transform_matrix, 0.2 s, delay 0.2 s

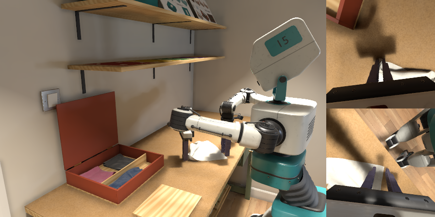R 322 -57 35, 0 0 -100, -78 63 0, 36. L 484 100 14, -1 0 -100, 70 -71 -1, 12. Base. Camera -179 1092 596, 62 -75 -25, -77 -63 -1
right matrix: -0.626 -0.780 -0.001 0.322 -0.780 0.626 0.003 -0.057 -0.002 0.003 -1.000 0.035; gripper: 0.036
left matrix: 0.713 0.701 -0.007 0.484 0.701 -0.713 0.001 0.100 -0.004 -0.006 -1.000 0.014; gripper: 0.012
base: 0.000 0.000 0.000

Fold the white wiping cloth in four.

right matrix: -0.626 -0.780 0.005 0.320 -0.780 0.626 -0.008 -0.053 0.003 -0.009 -1.000 0.020
left matrix: 0.713 0.701 -0.008 0.484 0.701 -0.713 0.002 0.100 -0.005 -0.007 -1.000 0.013; gripper: 0.009
